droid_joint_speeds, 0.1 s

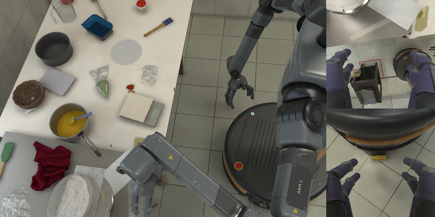R joints 42 45 -115 76 102 -33 -27, 276 -266 204, -33 32 -89, 70 72 0, 119, tips 22 -69 176, 22 69 176, -22 70 176, -22 -70 176. L joints -47 78 62 119 90 -107 109, 462 544 867, 0 0 -100, 0 -100 0, 151, tips 22 88 176, 22 -88 176, -22 -88 176, -22 88 176. Torso joints 444. Camera 230 742 1952, 24 -41 -88, -93 -34 -10

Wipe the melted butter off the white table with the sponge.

[-0.04, -0.04, 0.02, -0.07, 0.03, 0.00, -0.04, 0.21, 0.000, 0.000, 0.000, 0.000, 0.000, 0.000, 0.000, 0.000, 0.000, 0.000, 0.000, 0.000, 0.18, -0.04, -0.19, 0.01, -0.05, -0.01, -0.01, 0.00, 0.000, 0.000, 0.000, 0.000, 0.000, 0.000, 0.000, 0.000, 0.000, 0.000, 0.000, 0.000, -0.082]
